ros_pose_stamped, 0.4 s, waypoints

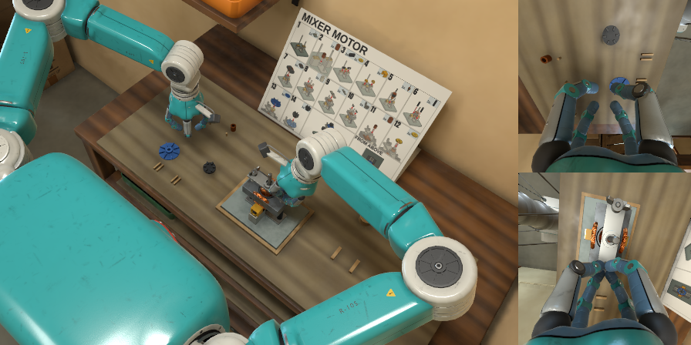R 412 -100 157, 1 26 -97, 83 -55 -14, 6, tips 0 -9 122, 10 0 121, 0 10 122, -9 0 124. L 422 200 121, 1 3 -100, -72 -70 -3, 29, tips 0 21 123, 21 0 123, 0 -21 124, -21 0 123. Base. Camera -55 -352 1034, 45 31 -84, 64 -77 6
right_pose: {position: {x: 0.4119, y: -0.0997, z: 0.1567}, orientation: {x: -0.877, y: -0.463, z: -0.065, w: 0.115}}
right_gripper: {position: 0.0062}
right_thumb: {thumb_x: 0.0000, thumb_y: -0.0094, thumb_z: 0.1224}
right_index: {index_x: 0.0099, index_y: 0.0000, index_z: 0.1212}
right_middle: {middle_x: 0.0000, middle_y: 0.0102, middle_z: 0.1225}
right_ring: {ring_x: -0.0086, ring_y: 0.0000, ring_z: 0.1237}
left_pose: {position: {x: 0.4220, y: 0.1995, z: 0.1207}, orientation: {x: -0.922, y: 0.388, z: 0.000, w: 0.014}}
left_gripper: {position: 0.0287}
left_thumb: {thumb_x: 0.0000, thumb_y: 0.0208, thumb_z: 0.1230}
left_index: {index_x: 0.0208, index_y: 0.0000, index_z: 0.1235}
left_middle: {middle_x: 0.0000, middle_y: -0.0213, middle_z: 0.1235}
left_ring: {ring_x: -0.0206, ring_y: 0.0000, ring_z: 0.1232}
base: {forward: 0.0000, left: 0.0000, turn_left: 0.000}

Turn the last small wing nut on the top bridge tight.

right_pose: {position: {x: 0.4132, y: -0.0993, z: 0.1528}, orientation: {x: -0.959, y: -0.251, z: -0.036, w: 0.128}}
right_gripper: {position: 0.0000}
right_thumb: {thumb_x: 0.0000, thumb_y: 0.0036, thumb_z: 0.1134}
right_index: {index_x: -0.0071, index_y: 0.0000, index_z: 0.1092}
right_middle: {middle_x: 0.0000, middle_y: -0.0128, middle_z: 0.1075}
right_ring: {ring_x: 0.0150, ring_y: 0.0000, ring_z: 0.1072}
left_pose: {position: {x: 0.4231, y: 0.1995, z: 0.1204}, orientation: {x: -0.922, y: 0.388, z: 0.000, w: 0.014}}
left_gripper: {position: 0.0286}
left_index: {index_x: 0.0210, index_y: 0.0000, index_z: 0.1236}
left_middle: {middle_x: 0.0000, middle_y: -0.0214, middle_z: 0.1235}
left_ring: {ring_x: -0.0213, ring_y: 0.0000, ring_z: 0.1233}
